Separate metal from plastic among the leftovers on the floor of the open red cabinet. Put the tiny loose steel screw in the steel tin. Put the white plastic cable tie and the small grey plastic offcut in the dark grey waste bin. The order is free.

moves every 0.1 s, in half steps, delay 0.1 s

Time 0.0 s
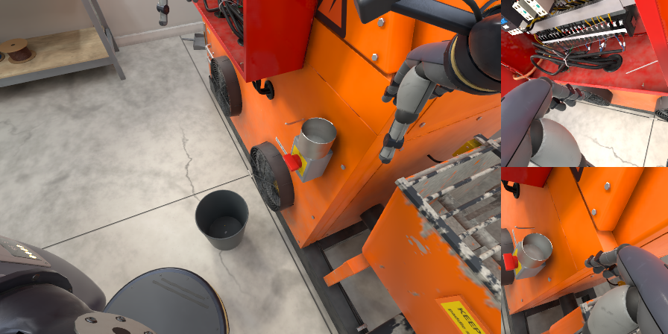C555 R550560312500600500536500593096t515488623i521606624m504606625r487607622l472604602e550533212 L464559393500600500464500407096t515512623i521394624m504394625r487393622l472396602e379537361

hold
Lm500502500
Li498500500m500519499r500511501l500502501
Li496500500m500544485r500542494l502524507
Li495500500m502555462r502564467l506554496
Lm502542456r503552448l507561468
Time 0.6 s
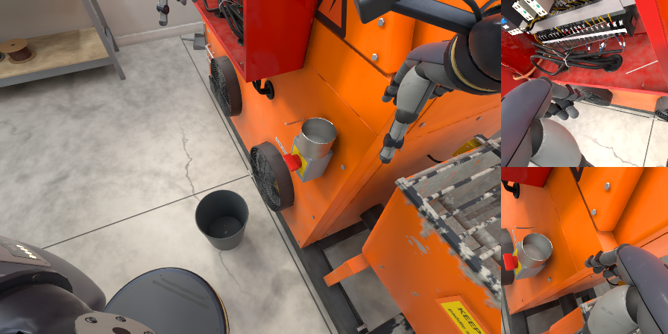C555 R550560312500600500536500593096t515488623i521606624m504606625r487607622l472604602e550533212 L464559393500600500464500407086t515512623i518395624m504427618r487422620l473410608e379537361

Li498500500m502518468r502524456l504538454
Ll502512463
Lm500501494r500500495l500500483
Lt500499500i500501500m500500496r500499495l501500494
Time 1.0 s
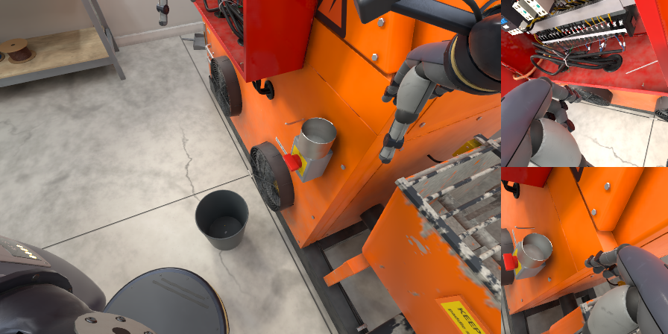C555 R550560312500600500536500593096t515488623i521606624m504606625r487607622l472604602e550533212 L464559393500600500464500407071t515512623i516395624m506456578r490461570l478461563e379537361

L506508502500502497500t500491501i500509501
L515522507496508492500t500487501i500512501
L523538513492512488500t500486500i499508501
L531550519490516484500t500494500i500507500
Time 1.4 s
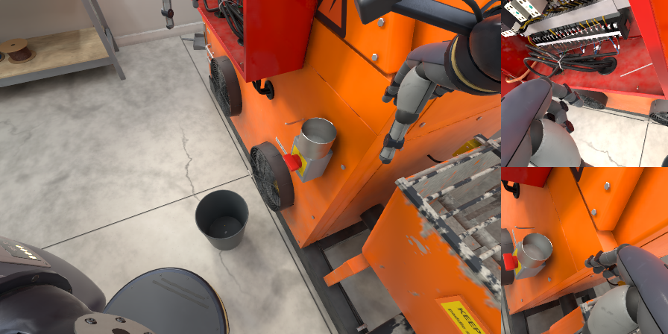C555 R550560311500600500536500593096t515488623i521606624m504606625r487607622l472604602e550533212 L467562394504600498460499408056t515502624i516405625m506456575r490460566l479461559e379539361

L539562521488520480500t500496499i500505499
L544568522486524479500t500494501i500506501m500500499r500500499
L545570523483524479500t498498500i500501499r500500499
L547570525483524479500r501500500
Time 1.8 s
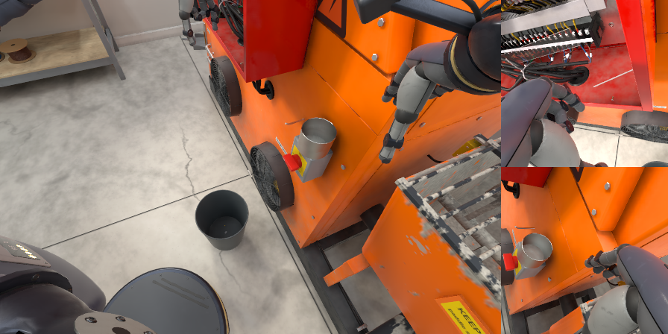C555 R550560312500600500536500593096t515488623i521606624m504606625r487607622l472604602e550533212 L476575398517598486446497416045t515494624i515411625m506456574r490460566l479461559e379550363

L544566522485522480500t498502499r500500501
L538558520487518484500
L529544515489514488500t501501500m500500501
L523532510492512491500t501500500
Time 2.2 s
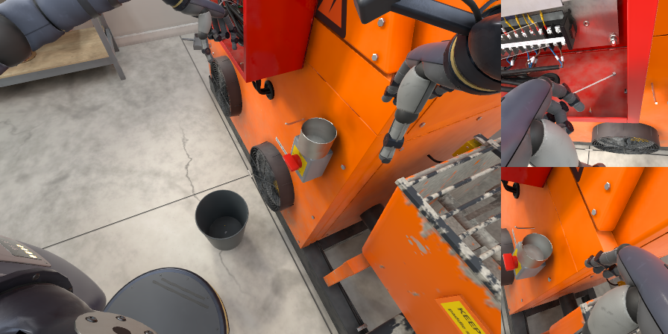C555 R550560312500600500536500593096t515488623i521606624m504606625r487607622l472604602e550533212 L485589402525592471433495426047t513496623i515411624m506456574r490460567l479461559e386561361

L513518506495508493500
Lt501500500r500500499
L500500500
hold
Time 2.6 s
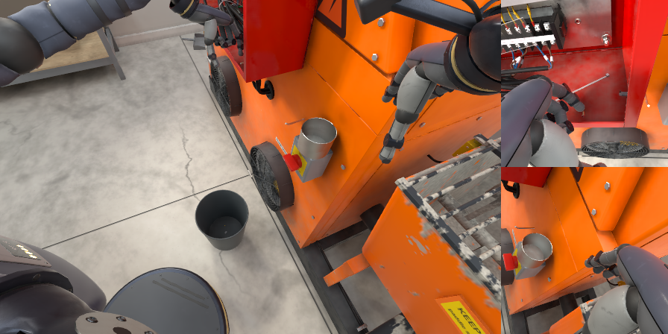C555 R550560312500600500536500593096t515488623i521606624m504606625r487607622l472604602e550533212 L488592403527590467430495429047t515496624i515411624m506456575r490460566l479461559e390564360

hold
L501502498502496501500
L501506496503488505500
L503508492505484507500
L506510492507482508500
